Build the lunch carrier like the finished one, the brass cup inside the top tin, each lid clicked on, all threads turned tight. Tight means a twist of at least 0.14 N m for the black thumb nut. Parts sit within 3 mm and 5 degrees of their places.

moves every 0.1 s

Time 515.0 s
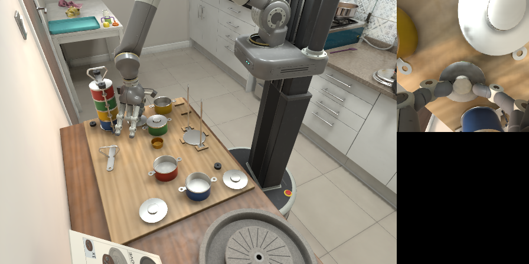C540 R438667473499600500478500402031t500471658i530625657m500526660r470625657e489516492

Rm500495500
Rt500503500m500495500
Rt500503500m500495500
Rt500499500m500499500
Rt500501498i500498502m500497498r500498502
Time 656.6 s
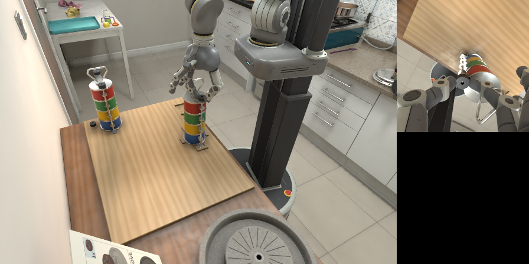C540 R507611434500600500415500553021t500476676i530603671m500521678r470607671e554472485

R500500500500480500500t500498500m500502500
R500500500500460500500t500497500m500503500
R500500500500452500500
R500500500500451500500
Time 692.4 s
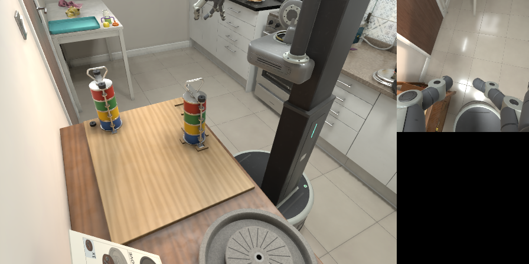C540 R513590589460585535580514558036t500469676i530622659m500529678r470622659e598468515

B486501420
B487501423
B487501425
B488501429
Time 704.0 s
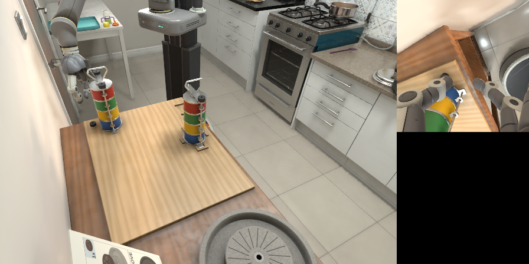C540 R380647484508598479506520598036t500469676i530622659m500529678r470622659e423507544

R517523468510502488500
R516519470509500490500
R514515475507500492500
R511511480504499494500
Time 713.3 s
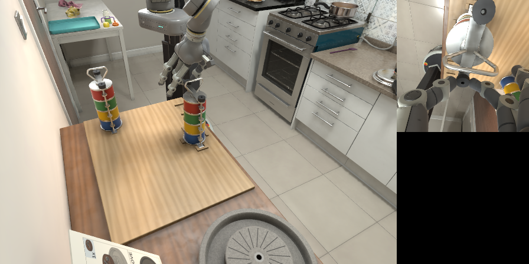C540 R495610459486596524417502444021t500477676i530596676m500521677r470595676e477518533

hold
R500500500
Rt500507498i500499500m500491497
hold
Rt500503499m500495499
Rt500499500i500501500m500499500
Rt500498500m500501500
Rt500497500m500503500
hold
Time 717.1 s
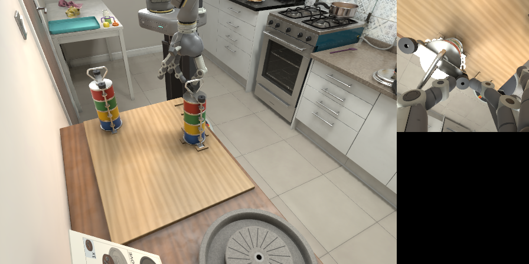C540 R495611459500600500412500548023t500475676i530604672m500521677r470603672e476499547

R499500500500450500500
R500500500500446500500
R500500500500447500500
R500500500500446500500i500507496m500501500r500507496
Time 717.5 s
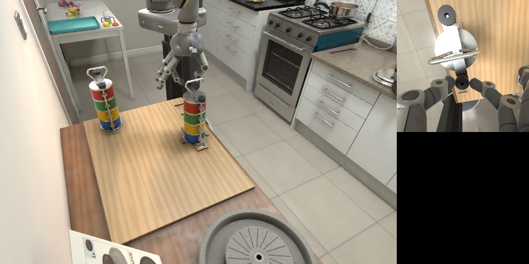C540 R495611459500600500404500471026t500473676i530605671m500523677r470605671e470499545

R500500500500447500500t500499500i500513491m500502500r500513491
R500500500500447500500i500512491r500512491e482502495
R500500500500447500500i500509493m500502501r500510492
R500500500500447499500i500507494r500507494
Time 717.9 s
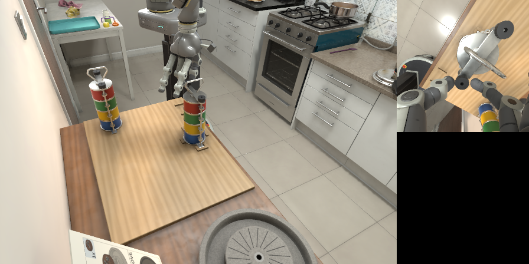C540 R495611459500600500456499410029t500473676i530619662m500524677r470618662e463500543

R500500500500459500500i500505496r500505496
R500500500500481500500r500503497
Ri500502498
R500500500500500500500m500501500r500501499
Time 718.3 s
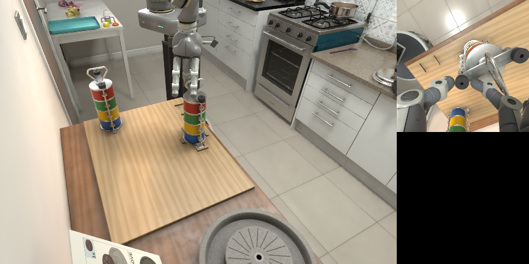C540 R495611459500600499492499400029t500472676i530623658m500525678r470623658e460501542

hold
Rm500499500r500501499
Rt500504499i500498502m500493498r500499502
R499500501501513500500t500509498i500494505m500486496r500496504
R499500501501535500500t500514495i500493506m500480492r500493506
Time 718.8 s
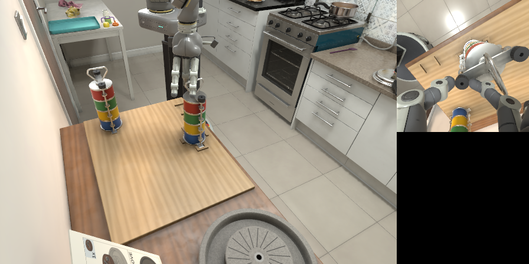C540 R495611459500600500484500401022t500475675i530622659m500520677r470623658e461501542

R500499501500549500500i500492506m500482493r500492506
R500499501500553500500t500513496i500492506m500481493r500492506
R499499501500553500500i500492506r500492506
R500499501500553500500i500492505r500492505
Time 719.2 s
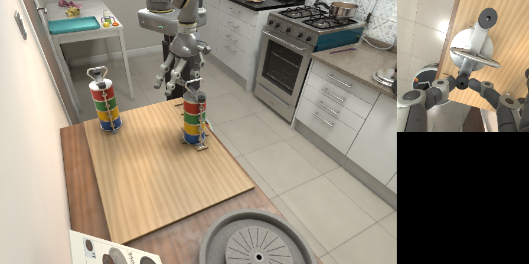C540 R495611459500600500419500441020t500476675i530612667m500519677r470613666e466500544

R500499501500553500500i500492505r500492505
R500499501500554500500i500492505r500492505
R500499501500554500500i500492505r500492505
R500499501500553500500i500492504r500492505
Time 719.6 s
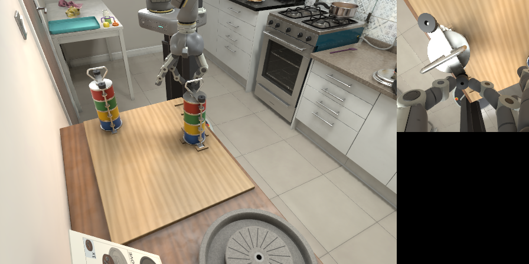C540 R495611459500600500402500520020t500476675i530603673m500519677r470603672e473499546

R500499500500541500500t500506498i500498501m500490497r500498501
R500499500500519500500t500501500i500505497m500499500r500505497
R500499500500491500500t500498500m500501500
R499500500499465500500t500497500m500502500
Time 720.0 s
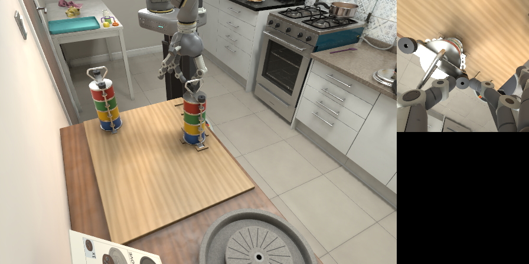C540 R495611459500600500412500547023t500475676i530603672m500521678r470604672e475499547

R499500500499451500500
R500500500500447500500t500499500
R500500500500446500500
R500500500500446500500i500508495m500502500r500508495
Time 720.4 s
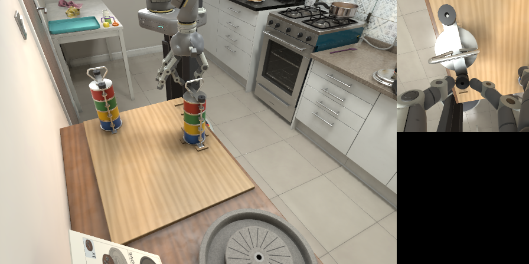C540 R495611459500600500404500471026t500473675i530605671m500522677r470606671e469499545

R500499500500447500500i500514491r500513491
R500500500500447500500t500499500i500515490m500503500r500514490
R500500499500447500500i500511491r500511492e483503494
R500500500500447500500i500506495r500507494
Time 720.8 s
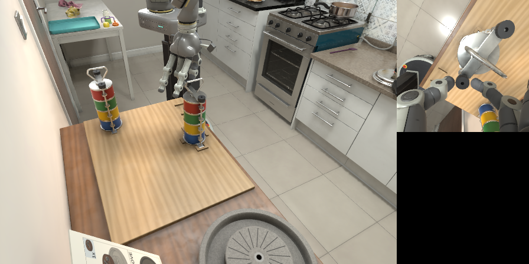C540 R495611459500600500456500410029t500473676i530620661m500525677r470621660e463500543

R500500500500459500500i500504496r500504497
R500500501500481500500t500504499i500503497m500494499r500501499
R500500500500509500500t500503500i500504497m500498500r500503497
R499500500500535500500t500504501m500497501
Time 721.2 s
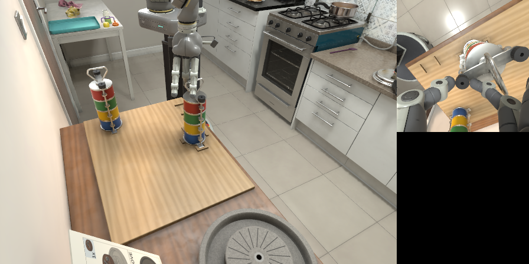C540 R495611459500600500485500401025t500474675i530620661m500522677r470623658e461500542

R500500500500549500500t500504499i500503497m500495499r500499501
R500500501500553500500t500509497i500496504m500486495r500493506
R500500500500554500500t500513495i500493506m500481492
R500499500500554500500i500492506r500492506
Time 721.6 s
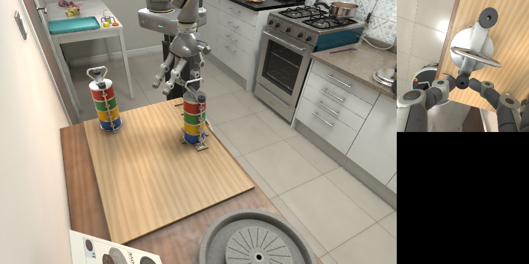C540 R495611459500600500419500441020t500476675i530620661m500520677r470619662e467499544

R500499500500553500500t500514495i500492506m500481493r500492506
R500499500500553500500i500492506r500492506
R500499500500554500500i500492505r500492505
R500499500500553500500i500492505r500492505
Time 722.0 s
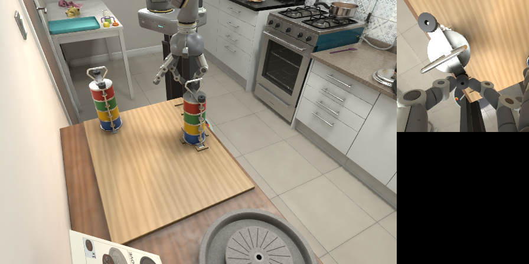C540 R495611459500600500402500520020t500477675i530610668m500520677r470610669e473499546

R500499500500541500500t500506498i500499501m500490497r500498501
R500499500500519500500t500499500i500505497m500499500r500505497
R499499500499491500500t500498500m500501500
R499500500499465500500t500497500m500502500
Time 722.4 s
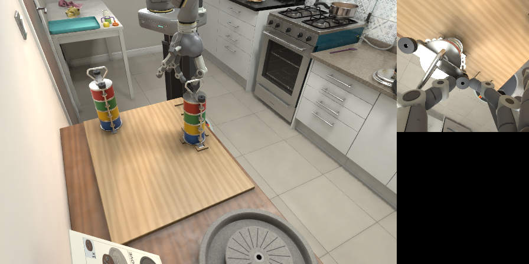C540 R495611459500600500412500547023t500475675i530611668m500521678r470611668e475499547

R499500500500451500500
R500500500500447500500
R500500500500446500500e482502495
R500499500500446500500i500505496m500501500r500505496
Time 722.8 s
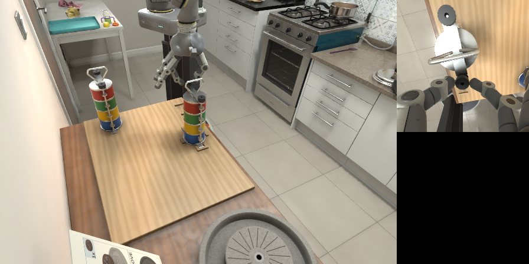C540 R495611459500600500404500471026t500473675i530612667m500523677r470612667e469499545

R500499500500446500500i500508494m500502500r500508494
R501500500500447500500t500499500i500509493r500509493
R500501500500447500500i500506495m500502500
R500500500500447500500i500504496r500505496
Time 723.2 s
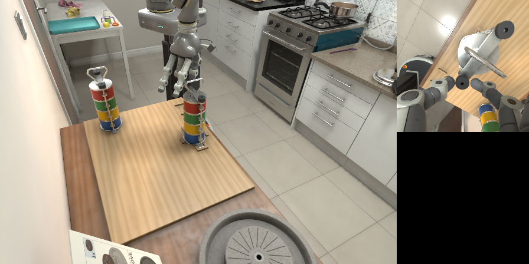C540 R495611459500600500456500410028t500473675i530621660m500525678r470621660e463500543

R500500500500459500500i500504497m500499500r500504496
R500500501500482500500t500504499i500501499m500494498r500500499
R500500501500509500500t500502500i500502499m500498500r500501499
R499500500500535500500t500503500i500499500m500497500
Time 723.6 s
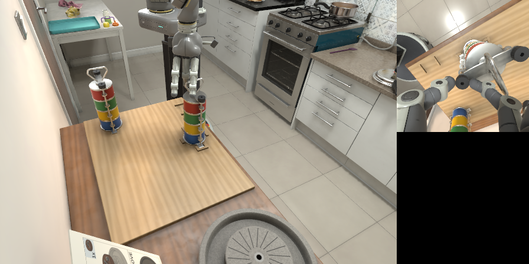C540 R495611459500600499485500401024t500474675i530624658m500522677r470623658e461500543

R500500500500549500500t500507498i500495505m500490497r500496504
R500499500500553500500t500512496i500493506m500482493r500493506
R500499500500554499500t500512496i500492506m500483493r500493506
R500499500500554499500t500513496i500492506m500482494r500492506
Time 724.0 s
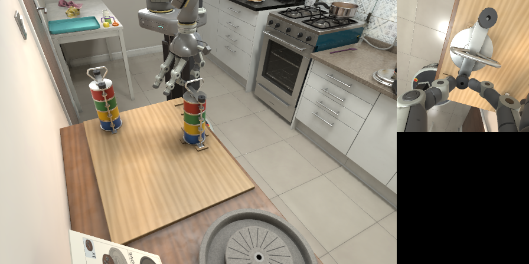C540 R495611459500600500419500441020t500476675i530617663m500519676r470618662e467499544

R500499501500553500500i500492506r500492506
R500499500500553500500i500492505r500492506
R500499500500553500500i500492505m500482493r500492505
R500499500500553500500i500492505r500493505e512500503
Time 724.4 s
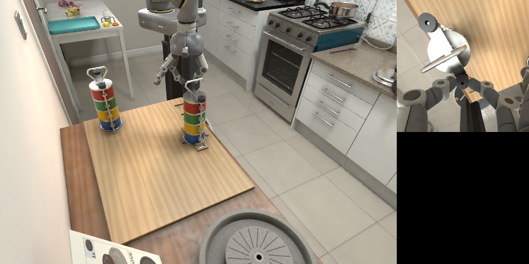C540 R495611459501600500402501519019t500477675i530607670m500519677r470609669e473499546

R500500500500541500500t500506498i500499501m500490497r500499501
R500500500500519500500t500499500i500504497m500499500r500504497
R500499500500492500500t500498500m500501500
R499500500500466500500t500497500m500502500r500505497
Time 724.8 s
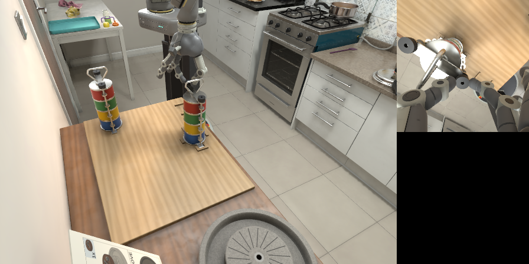C540 R495611460500600500412500548023t500475675i530608669m500521678r470607671e475499547

R499500499500450500500i500502499r500502498
R500500500500446500500r500503498
R500500500500446500500r500503498
R500500500500447500500i500505497m500502500r500509494
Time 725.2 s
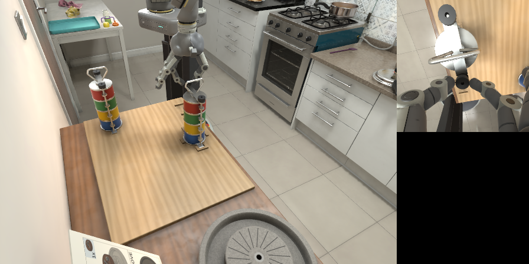C540 R495611459500600500404500471026t500473675i530610668m500522678r470606671e469499545

R500500500500447500500m500502500r500509493
R500500500500446500500i500508494m500502500r500509493
R500500500500447500500i500508494m500502500r500509493
R500500500500447500500t500499500i500508494r500508494
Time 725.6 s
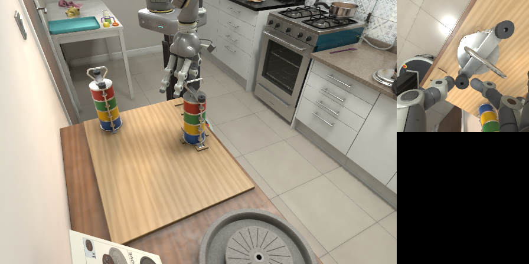C540 R495611459500600500456500410028t500473675i530618662m500524678r470614666e463500543

R500500501500459500500i500506495r500506495
R500500501500481500500r500505496
Ri500502498r500505496
hold
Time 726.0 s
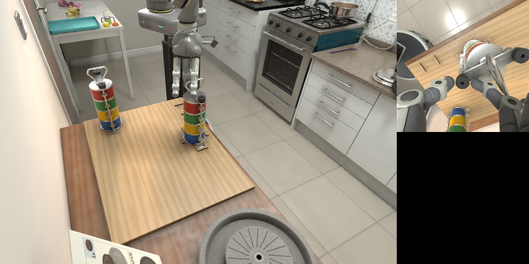C540 R495611459500600500493500400030t500472675i530624658m500525678r470620661e461500543

Rr500504496
Rt500504500i500502498m500496500r500503497
hold
R500500500500513500500
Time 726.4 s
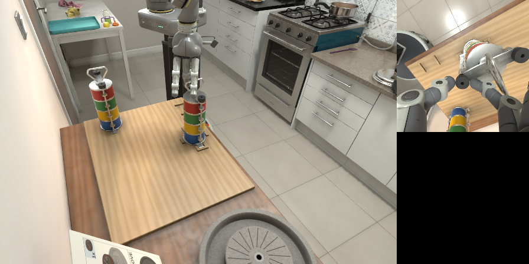C540 R495611459500600500492500400025t500474675i530622660m500522678r470624657e461501543

R500500500500534500500i500502498m500496499r500499501
R500500500500549500500t500507498i500499501m500488496r500493506
R500500500500553500500t500513495i500495504m500481492e509498503
R500500500500553500500t500513495i500492506m500482493r500492506
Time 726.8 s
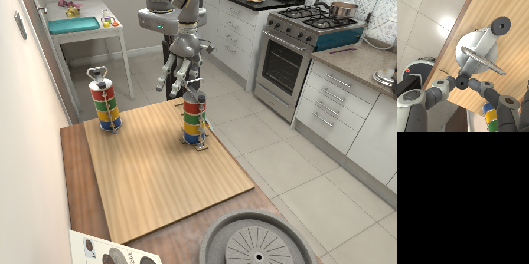C540 R495611459500600500433500426020t500476675i530619662m500520677r470620661e465500544

R500499501500554499500t500514495i500492506m500481493r500492506
R500499501500554500500i500492506r500492506
R500499501500553500500i500492505r500492505
R500499500500553500500i500494504r500492505
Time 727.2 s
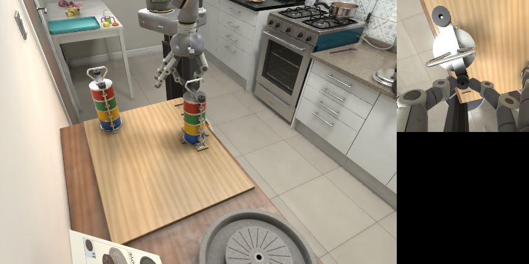C540 R495611459500600500400500499019t500477675i530609669m500520677r470610668e471499545

R500499501500553500500i500496502r500492505
R500499501500541500500t500506498i500501500m500490497r500498501
R500499500500519500500t500501500i500503498m500499500r500504497
R500499500500491500500t500499500m500501500
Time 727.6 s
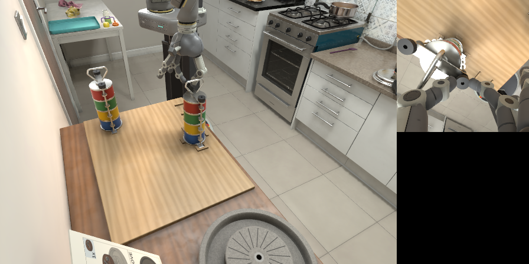C540 R495611459500600500416500554021t500476675i530608670m500521678r470605671e475499546

R500500500500465500500t500497500i500501499m500502500
R499500500499451500500r500502499
R499500500499447500500
R500500500500446500500t500500499
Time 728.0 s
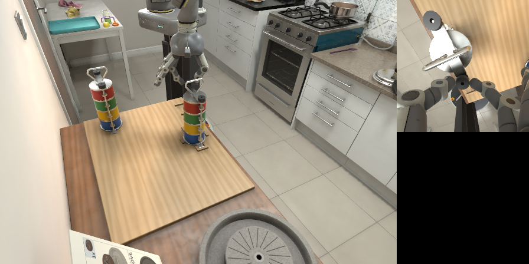C540 R495611459500600499400500492025t500474675i530609669m500523678r470610668e471499545

R500500500500446500500t500499500i500507495m500502500r500506496
R500500499500447500500
R500499500500447500500i500507495r500507495
R500500500500447500500i500507494m500501500r500507495
